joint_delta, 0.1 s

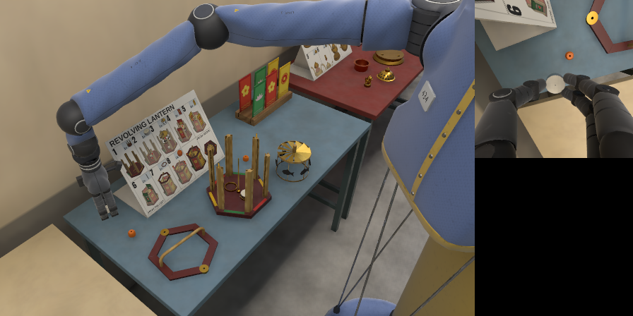R joints 85 23 -111 56 -70 8 11, 964 -262 128, -2 -2 -100, -41 91 -1, 29, tips 0 -26 177, 15 26 178, -15 25 178. Torso joints 831. Base. Camera 629 644 1078, -7 -76 -65, -100 9 0

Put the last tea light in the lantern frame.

R536542501587480498576485t500508497i500493498m500493498 T501 B500500500
